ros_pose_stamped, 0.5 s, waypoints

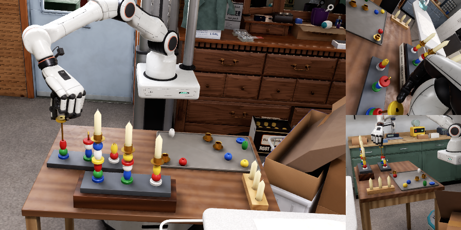R 643 -387 192, 6 -10 -99, 52 85 -5, 28, tips 17 13 177, 27 62 166, 9 62 105, -14 57 94, -30 55 84. Camera 1935 -220 874, -88 14 -45, 12 99 8
pose: {position: {x: 0.6429, y: -0.3866, z: 0.1917}, orientation: {x: 0.269, y: 0.962, z: -0.040, w: 0.041}}
gripper: {position: 0.0278}
thumb: {thumb_x: 0.0171, thumb_y: 0.0126, thumb_z: 0.1770}
index: {index_x: 0.0267, index_y: 0.0617, index_z: 0.1664}
middle: {middle_x: 0.0089, middle_y: 0.0617, middle_z: 0.1053}
ring: {ring_x: -0.0140, ring_y: 0.0567, ring_z: 0.0936}
little: {little_x: -0.0302, little_y: 0.0552, little_z: 0.0843}

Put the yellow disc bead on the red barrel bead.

pose: {position: {x: 0.6427, y: -0.3862, z: 0.1818}, orientation: {x: 0.270, y: 0.961, z: -0.040, w: 0.042}}
gripper: {position: 0.0129}
thumb: {thumb_x: 0.0187, thumb_y: 0.0225, thumb_z: 0.1770}
index: {index_x: 0.0276, index_y: 0.0557, index_z: 0.1629}
middle: {middle_x: 0.0089, middle_y: 0.0617, middle_z: 0.1054}
ring: {ring_x: -0.0141, ring_y: 0.0567, ring_z: 0.0936}
little: {little_x: -0.0301, little_y: 0.0555, little_z: 0.0846}
